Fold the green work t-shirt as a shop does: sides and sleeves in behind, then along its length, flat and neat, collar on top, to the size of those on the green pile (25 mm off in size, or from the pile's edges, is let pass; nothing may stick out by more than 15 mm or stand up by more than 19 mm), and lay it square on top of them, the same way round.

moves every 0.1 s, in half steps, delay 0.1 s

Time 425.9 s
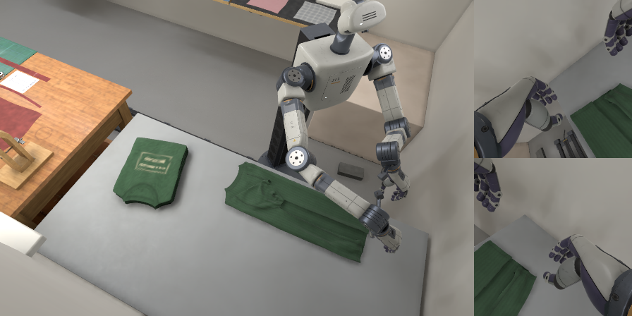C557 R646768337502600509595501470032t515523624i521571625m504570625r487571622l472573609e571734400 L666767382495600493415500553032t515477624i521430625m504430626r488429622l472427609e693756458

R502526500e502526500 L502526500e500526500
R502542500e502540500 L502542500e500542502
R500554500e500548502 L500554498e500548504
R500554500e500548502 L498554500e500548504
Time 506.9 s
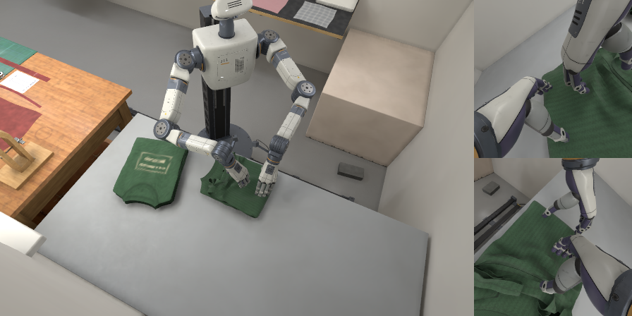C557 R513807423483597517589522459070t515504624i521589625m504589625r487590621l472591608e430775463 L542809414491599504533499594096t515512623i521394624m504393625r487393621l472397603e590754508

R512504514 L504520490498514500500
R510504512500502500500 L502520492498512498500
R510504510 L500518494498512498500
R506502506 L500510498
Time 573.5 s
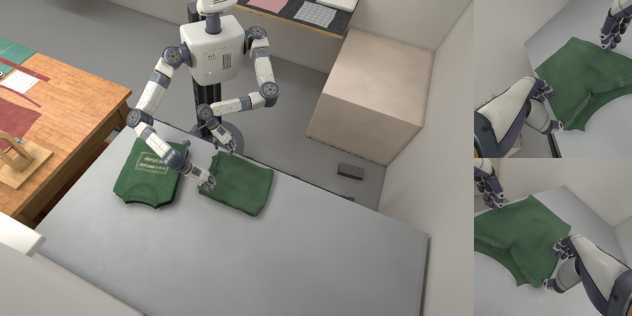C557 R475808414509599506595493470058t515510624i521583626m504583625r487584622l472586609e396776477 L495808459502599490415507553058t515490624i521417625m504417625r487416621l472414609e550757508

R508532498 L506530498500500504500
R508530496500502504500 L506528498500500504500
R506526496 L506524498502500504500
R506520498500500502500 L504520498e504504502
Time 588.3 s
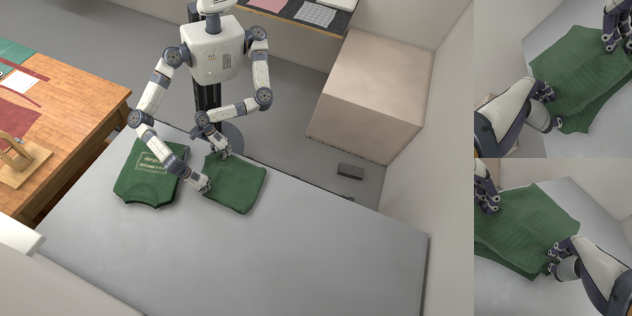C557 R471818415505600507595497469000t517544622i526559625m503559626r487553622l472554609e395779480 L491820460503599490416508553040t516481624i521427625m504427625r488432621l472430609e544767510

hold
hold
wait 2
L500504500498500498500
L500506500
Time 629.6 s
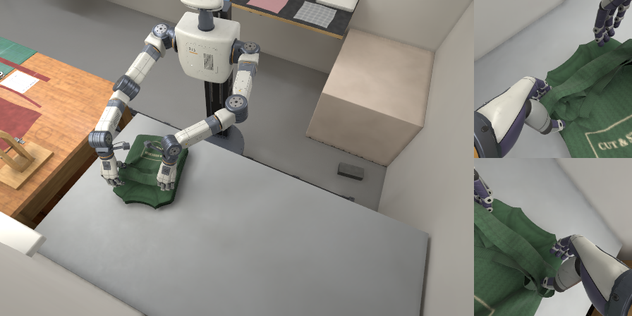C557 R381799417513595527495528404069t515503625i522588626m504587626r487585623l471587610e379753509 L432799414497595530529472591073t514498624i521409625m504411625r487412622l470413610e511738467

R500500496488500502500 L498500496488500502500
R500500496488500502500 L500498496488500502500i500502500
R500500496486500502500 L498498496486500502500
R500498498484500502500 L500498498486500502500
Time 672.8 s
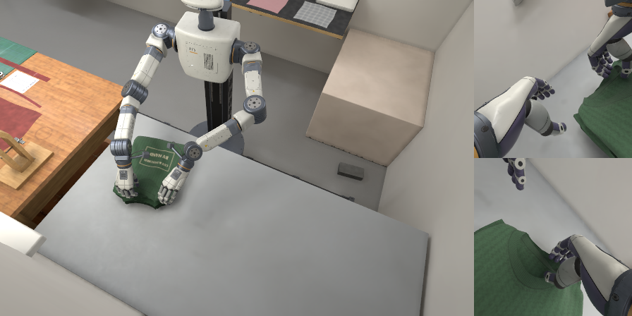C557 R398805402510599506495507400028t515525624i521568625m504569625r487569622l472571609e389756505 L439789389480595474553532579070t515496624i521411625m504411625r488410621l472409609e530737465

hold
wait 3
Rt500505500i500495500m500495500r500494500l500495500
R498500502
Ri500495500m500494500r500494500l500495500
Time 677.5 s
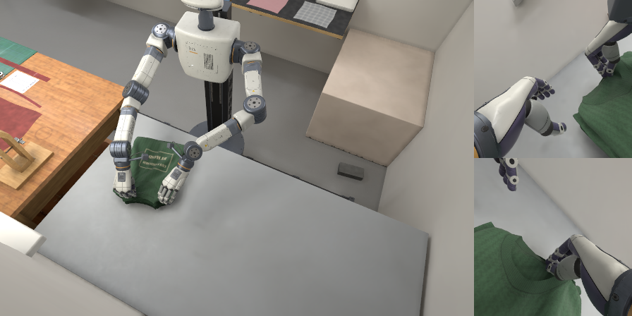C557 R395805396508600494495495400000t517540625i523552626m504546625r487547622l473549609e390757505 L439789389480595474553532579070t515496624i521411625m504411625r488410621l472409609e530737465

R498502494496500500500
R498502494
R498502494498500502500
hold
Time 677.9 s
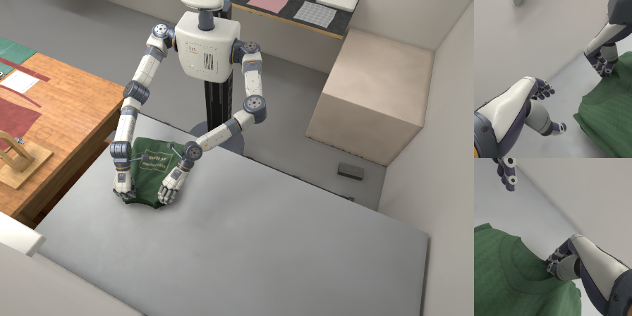C557 R395805395508599492495493400000t517540625i522552626m504546625r487547622l473549609e391757505 L439789389480595474553532579070t515496624i521411625m504411625r488410621l472409609e530737465

R500502498498500500500
hold
R498502498
hold
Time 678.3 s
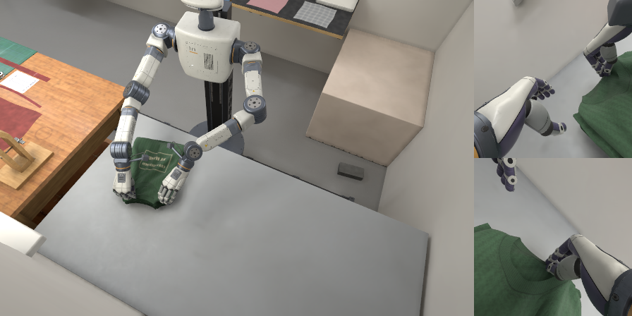C557 R395805394508599491495492400000t517540625i522552626m504546625r487547622l473549609e391757505 L439789389480595474553532579070t515496624i521411625m504411625r488410621l472409609e530737465

hold
hold
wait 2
R500494500 L500498504502498500500
R500486500 L500494508502496500500
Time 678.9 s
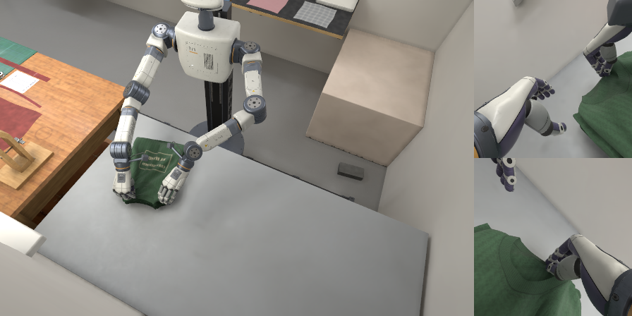C557 R395805394508599491495492400000t517540625i522552626m504546625r487547622l473549609e391757505 L439789389480595474552532579070t515496624i521411625m504411625r488410621l472409609e530737465

R498478500 L500490512504496500500
R498472502498500500500 L502490514504496500500
R494468504 L502488516504494500500
R494470506 L500490516504494498500
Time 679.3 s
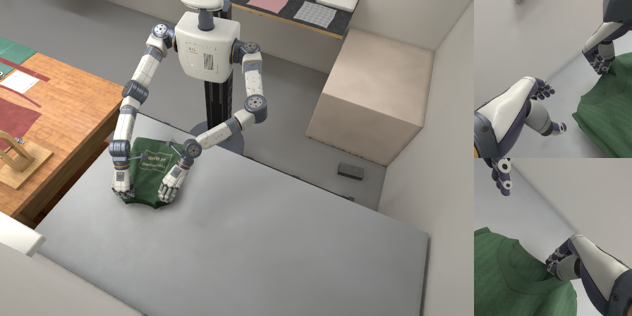C557 R395801395508599491495491401000t517540625i522552626m504546625r487547622l473549609e388757506 L439787392481595476550530581070t515496624i521411625m504411625r488410621l472409609e531735465

R496480504 L498492510
R498492502
hold
hold
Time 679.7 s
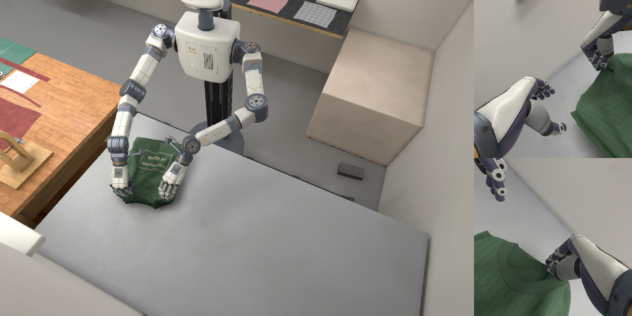C557 R394797395508599491495491401000t517540625i522552626m504546625r487547622l473549609e386756506 L440786394482596477548529583070t515496624i521411625m504411625r488410621l472409609e532735465

hold
R494488504498500500500t503536480i496478489m500494495r500503501l498503501 L498496510500498500500
R490474510t500510495i499504500m499513501r499515502l498513503 L499490518502496500500
R486466516498500502500t499476501i500528502m500536503r499538502l497530502 L499486524504494500500
R487464518t499461501i499532500m500536502r500533500l501538498 L497486524506492500500
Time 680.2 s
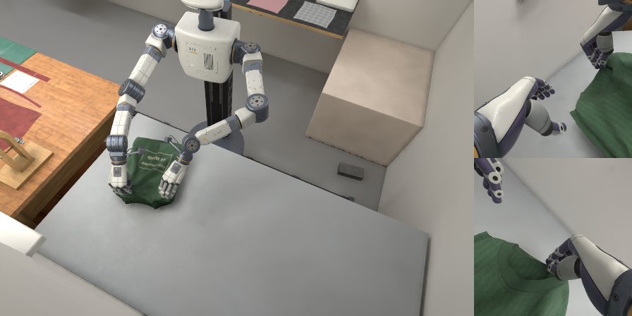C557 R393794397507599490495490401000t516544623i522556627m503553625r486556624l470557612e383757508 L439785396483596477547528584070t515496624i521411625m504411625r488410621l472409609e533734466

R485466520t499459501i498527498m502525499r501526497l502527497 L495488522506492500500
R483468521498500500500t500479499i499515497m501514497r502512497l502514497 L495488522504494498500
R483472525t500494499l501504498 L493490522504494498500
R481474529l501502499 L493490524506494498500e492482500
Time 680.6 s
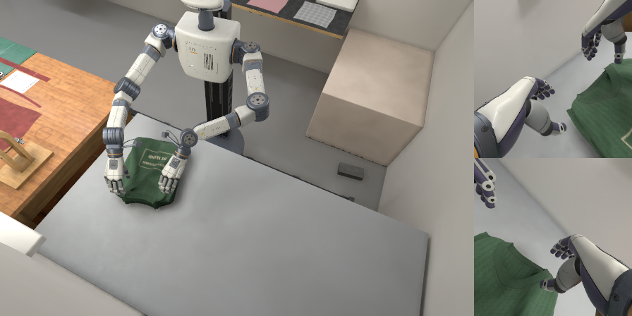C557 R389787401506599488495488401068t515504624i521587626m504586625r487589622l472590609e376758512 L439782401485597480543525587070t515496624i521411625m504411625r488410621l472409609e532732465

R481474531 L491490524506492500500
R483476531 L489490524506492500500
R485480532498500500500 L487494524506494498500
R485484532 L487494522506494498500
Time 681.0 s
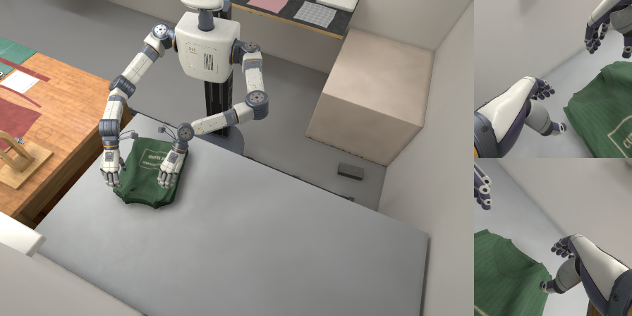C557 R386782407506599488495488401070t515504624i521589625m504589625r488590622l473588609e370759516 L437780406486598483538521590070t515496624i521411625m504411625r488410621l472409609e530729465

R485488534 L487494520504494498500
R489488534 L487494518504492500500
R493492534500500500500e471504527 L487496518504494500500
R495494534 L486498516504494500500
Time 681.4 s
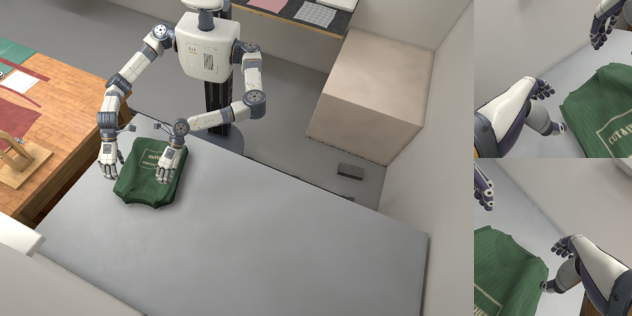C557 R383779414506599487495487401070t515504624i521589625m504589625r488590622l473588609e364761522 L434779410487598486534518592070t515496624i521411625m504411625r488410621l472409609e528729465

R497498532 L486500514504494498500
R499500530500500500500 L488500512504494498500
R501502526 L488500512504496500500
R501502520498500500500 L490500510504498500500
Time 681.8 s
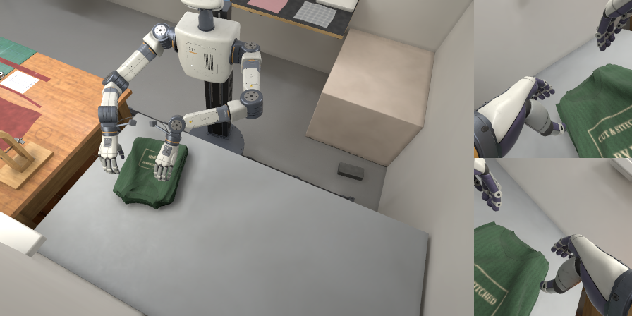C557 R383779421506599486494486401070t515504624i521589625m504589625r488590622l473588609e359762527 L431779413489599488530515594070t515496624i521411625m504411625r488410621l472409609e525728465

R502502512 L494500506502498500500
hold
hold
hold
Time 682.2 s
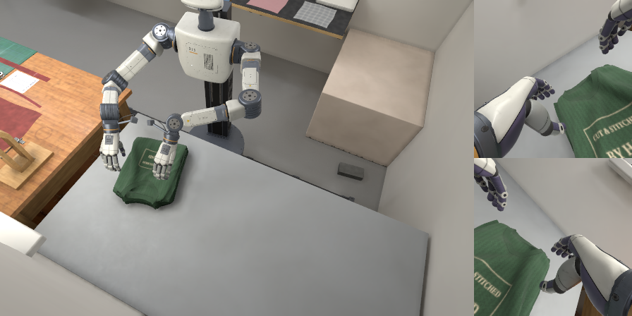C557 R383779423506599485494486401070t515504624i521589625m504589625r488590622l473588609e358763528 L430779414489599489529514595070t515496624i521411625m504411625r488410621l472409609e524728465

R502498508504498498500 L502500508502500498500
R503498518506498498500 L505500520504502498500
R503498528506500498500 L505498530506502498500
R505500534506500500500 L505498534506500500500e508492500
R507498538506500500500 L507500536506500500500e508488500
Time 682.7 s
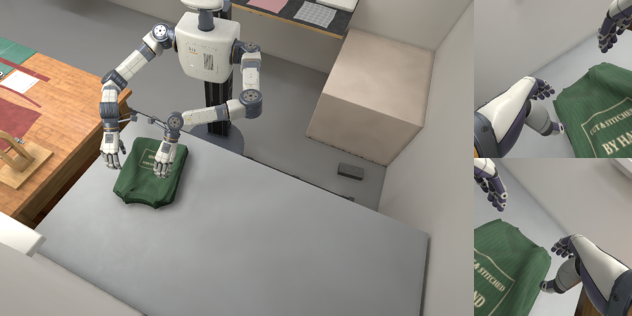C557 R384779427507599489495489401070t515504624i521589625m504589625r488590622l473588609e357763531 L431779419490599492530511595070t515496624i521411625m504411625r488410621l472409609e525727465

R507498540508500500500 L507500540508500498500
R507500544508500498500 L509502544508500498500
R507502546508500498500 L507500546508500498500
R507502548508500498500 L509500548508500498500
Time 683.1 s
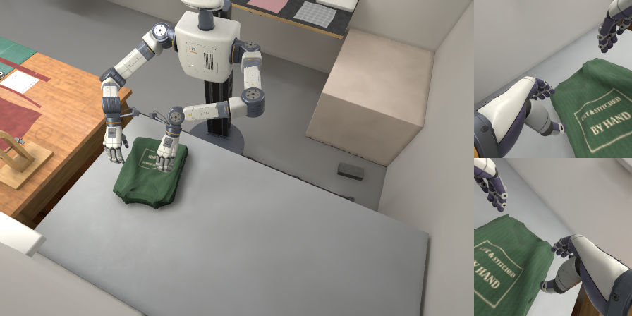C557 R385779436508599493495494400070t515504624i521589625m504589625r488590622l473588609e354764535 L433779427491599496530506595070t515496624i521411625m504411625r488410621l472409609e528726465

R507500546508500498500 L507498546508500500500
R505500530506500500500 L505500530506500500500
L502500512
hold
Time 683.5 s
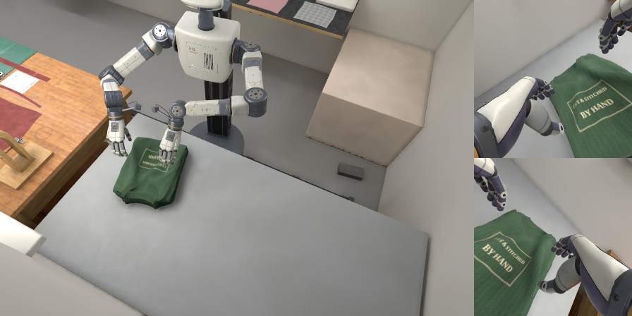C557 R387779443508600498495498400070t515504624i521589625m504589625r488590622l473588609e352764538 L434779435491600501530502595070t515496624i521411625m504411625r488410621l472409609e529726466

R500500498
hold
R502498512502500498500 L500500510502500500500
R505500530506500498500 L503500528504498498500
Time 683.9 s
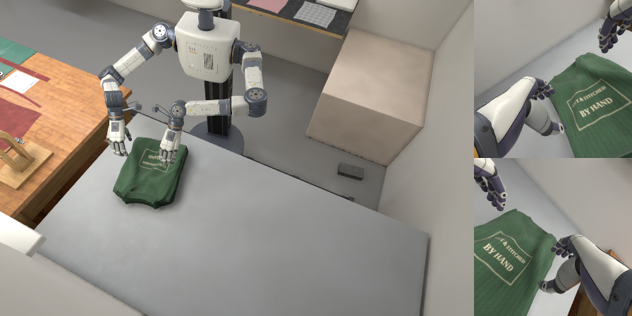C557 R387779443508600498495498400070t515504624i521589625m504589625r488590622l473588609e352764538 L434779435491600501530502595070t515496624i521411625m504411625r488410621l472409609e529726466

R507500544508500498500 L505500544508498498500e506488502
R509500548508500498500 L507500550508500498500
R507500548508500498500 L509500546508500498500
R507500544508500500500 L507500542508500500500
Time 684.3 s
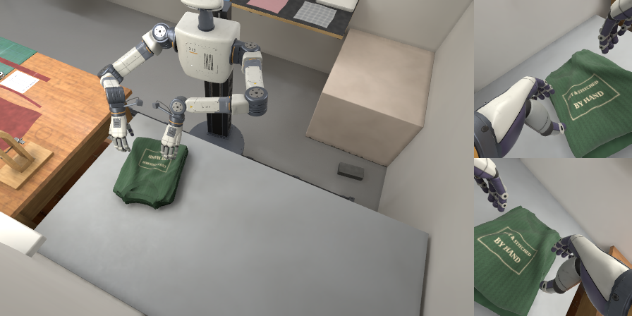C557 R388779452510599503495503400070t515504624i521589625m504589625r488590622l473588609e349765542 L436779444493600506529497596070t515496624i521411625m504411625r488410621l472409609e530724466

R507500542508500500500 L507500540508500500500
R507500538508500498500 L505502538508500498500
R505500532506500498500e488492516 L505500534506500498500
R503500528506500500500 L505500530
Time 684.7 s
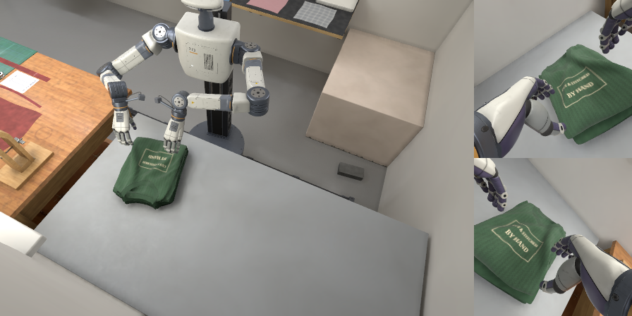C557 R390779461511599508495508401070t515504624i521589625m504589625r488590622l473588609e347764546 L437779452493599511529492595070t515496624i521411625m504411625r488410621l472409609e531724466

R503500520 L505500522504500500500
R502500510
hold
hold
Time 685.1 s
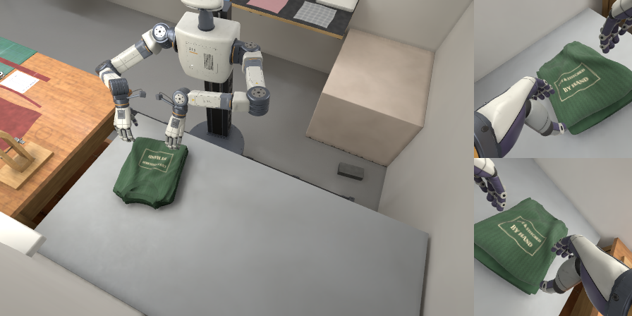C557 R390779464511599510494510401070t515504624i521589625m504589625r488590622l473588609e346763547 L438779456493599513529490595070t515496624i521411625m504411625r488410621l472409609e532724466

hold
R506516514506496498500 L498516512504504500500
R513534528510492496500 L499534522510508500500
R517544534512492494500 L501544528512508502500
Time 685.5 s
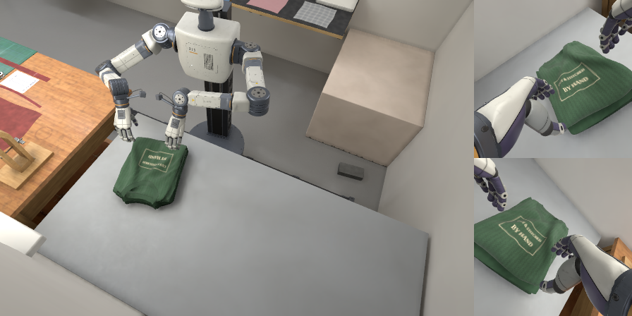C557 R391781466511599512496513401070t515504624i521589625m504589625r488590622l473588609e345765549 L438781457494599515530488594070t515496624i521411625m504411625r488410621l472409609e532726466

R517544534510492494500 L501544526512508502500
R515544534510492496500 L501544526512508502500e502520500
R513542532510492496500 L501540524512508502500
R509536522 L501534518
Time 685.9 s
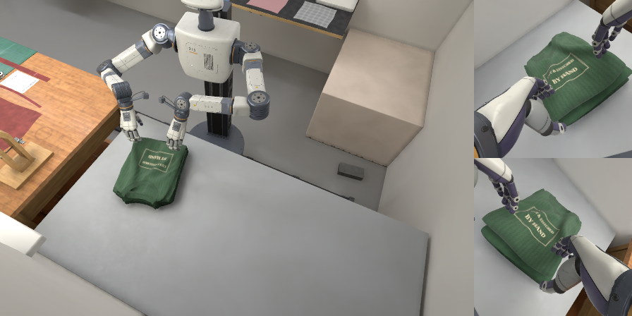C557 R394790473514597520503520402070t515504624i521589625m504589625r488590622l473588609e345768554 L438790463494597524536480591070t515496624i521411625m504411625r488410621l472409609e533731466

R504530510504498500500 L500530508502502500500
R502528500 L500526500
R500526498 L500522498
R500516500 L500514498
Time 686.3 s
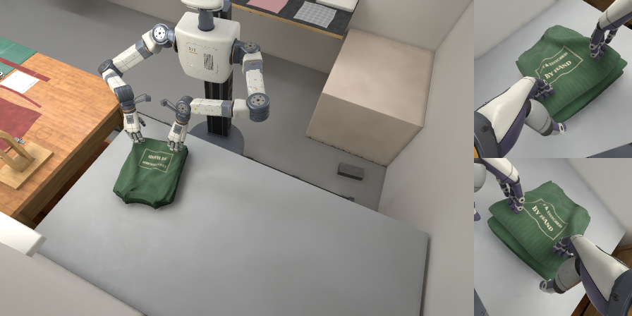C557 R395796475514596523504523403070t515504624i521589625m504589625r488590622l473588609e345770555 L438796464494596526538478590070t515496624i521411625m504411625r488410621l472409609e533735466

hold
hold
hold
hold
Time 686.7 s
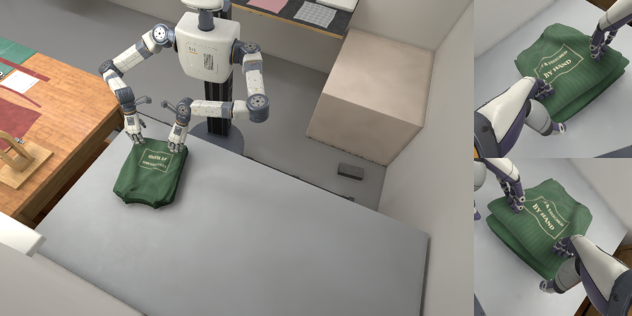C557 R395797475514596523504523403070t515504624i521589625m504589625r488590622l473588609e345770555 L438797464494597526537478590070t515496624i521411625m504411625r488410621l472409609e533735466

R500502500 L500502500
R500506500 L500504500
R500508500 L500506500
R500508498 L500508500
R500508498 L500508500
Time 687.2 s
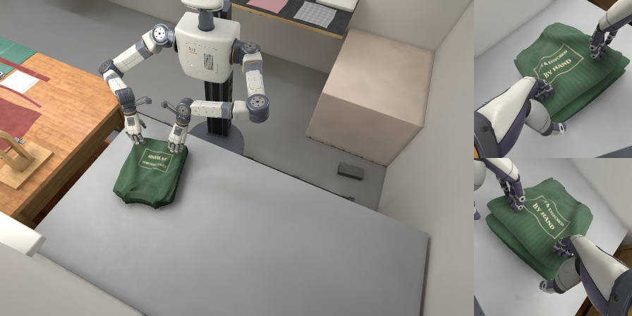C557 R395799475514596523504522403070t515504624i521589625m504589625r488590622l473588609e345770556 L438798464494597526537478590070t515496624i521411625m504411625r488410621l472409609e533736466

R500508500 L502508500
R500508500 L502508500
R500508500 L500508500
R500510500498500498500 L500508500
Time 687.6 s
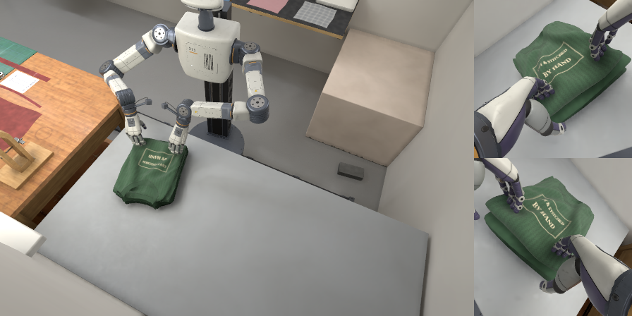C557 R395800475514596523504522403070t515504624i521589625m504589625r488590622l473588609e346771556 L438800464494597525537478590070t515496624i521411625m504411625r488410621l472409609e533737466

R500510500r499500500 L500510500502500500500
R500508500
Rm500500501 L500504500
hold
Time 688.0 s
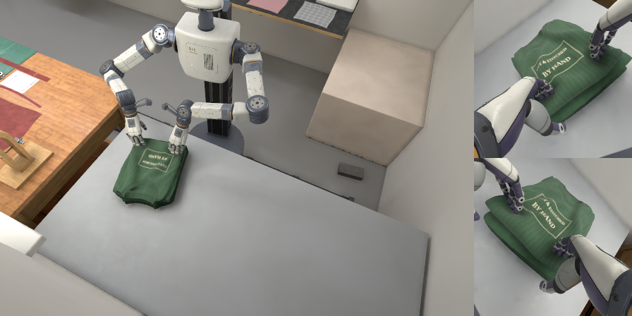C557 R395801475515596522504521402070t515504624i521589625m504589625r487590622l473588609e346772557 L438801465494596526538478590070t515496624i521411625m504411625r488410621l472409609e533737466

Li500499500
Lm500499500
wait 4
Rr500499500
hold
hold
hold
Rm500501500
Lm499500501
Rr500501500 L500502502
R500502502
R500502504 L502502504
R502502504 L502502504
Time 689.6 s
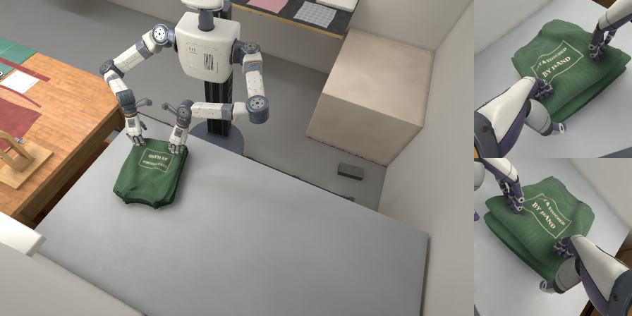C557 R395802475515596522504521402070t515504624i521589625m504590625r487590621l473588609e345771557 L438801465494596526538478590070t515496624i521411625m504411626r488410621l472409609e533737466

R502502504 L500502506
R500502504 L500502506
R500502506 L500502506m500500499
Rm500499500r501500500 L502500506
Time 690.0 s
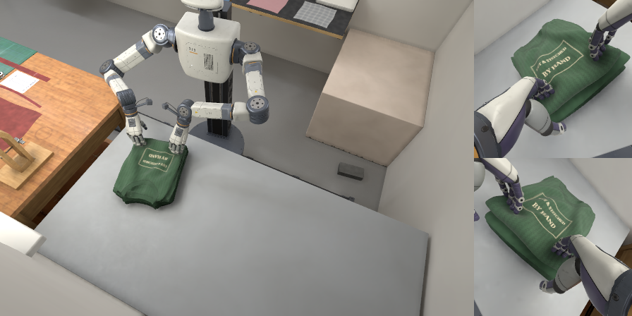C557 R395802476515597522504521402071t515504624i521589625m504590625r487590621l473588609e345771558 L438801466494596526538478590071t515496624i521410625m503410626r488410621l472409609e533738466

R500500506 L502500506i500501500m501500499
R500502506 L500500506i500501501
R502502506 L500502506
R502500504r499500500 L500502508m500501500
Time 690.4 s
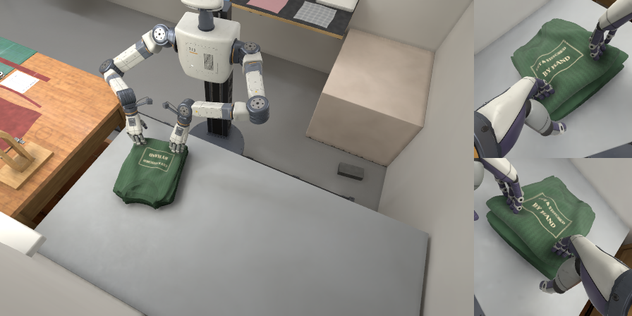C557 R396802477515596522504521402071t515504624i521589625m504590625r488590621l473588609e345771559 L438801467494596526537478590071t515496624i521410626m504410625r488410621l472409609e533738466

R500500504m500499500 L502500506
R500502504 L502500504r499500501
L500500504i501501499m500502500
R502502502m500499500 L500502504
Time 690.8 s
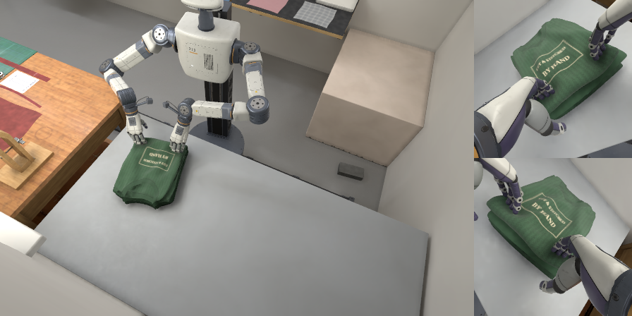C557 R396802478515596522504521402070t515504624i521589625m504590625r487590621l473589609e345771559 L439801468494596526537478590071t515496624i521410626m504410625r487409622l472409609e533738466

Rr500499500 Lm500502501r500501500
L500502502i500501500
Rm500499500
hold
Lm500502500r500501499
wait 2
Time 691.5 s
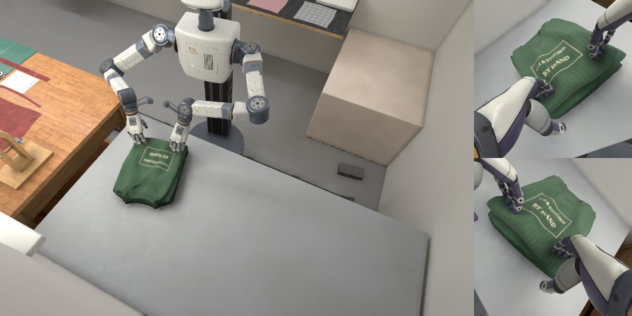C557 R396802478515596522504521402070t515504624i521589625m504589625r487590621l473589609e345771559 L439801468494596526537478590070t515496624i521411625m504410626r487411621l472409609e533738466

Li499500500
hold
hold
Rr500500501 Lr500500501
Rm500499501
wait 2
Li501500500
R500496502r500500499 L500496500m500502499
R500486502 L500486500
R500474500 L500474500
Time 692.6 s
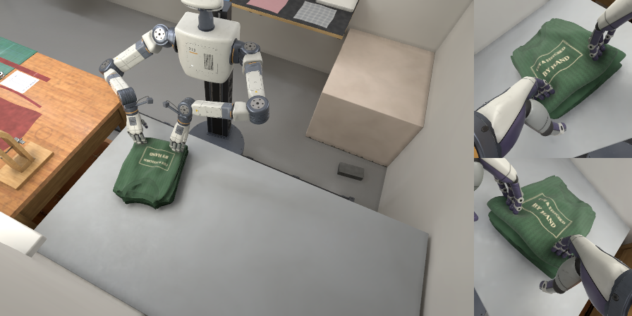C557 R396801478515596522504521402070t515504624i521589625m504589626r487590622l473589609e345771559 L439800468494596526537478590070t515496624i521411625m504412625r487410622l472409609e533737466

R500468500m500500499 L500468500m500501500
R498468494500502500500 L500468494498500500500m500499500
R495470480496502502500 L497470482494498500500
R491468462492502504500m500501500 L495470468490496500500
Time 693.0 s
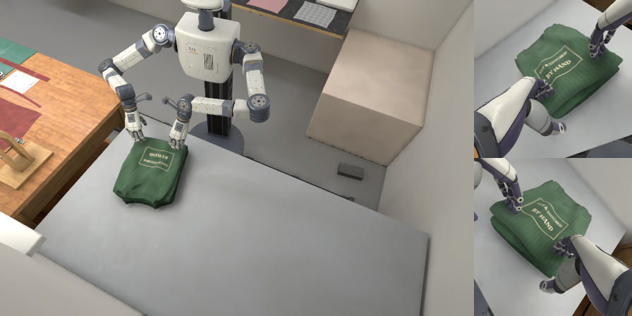C557 R396794477515597521503520402070t515504624i521589625m504589625r487590621l473589609e345769557 L439794467494597524537479591069t515496624i521411625m504412625r487410622l472409609e533734466

R491464450488504506500 L493466458488496500500
R489462448488504506500 L495464456486496498500
R491466454490504504500 L495468460488496498500e492474500
R491474464492502504500 L495474468490498500500
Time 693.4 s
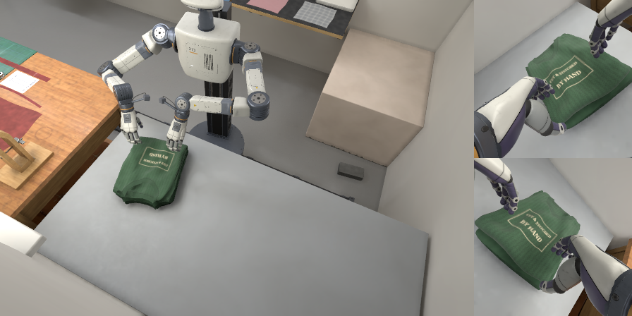C557 R393787467511598513500513401070t515504624i521589625m504589625r487590621l473589609e346767550 L437787458494599516534487593070t515496624i521411625m504411625r487410622l472409609e532730466

R495486480 L497486482
hold
hold
hold
hold
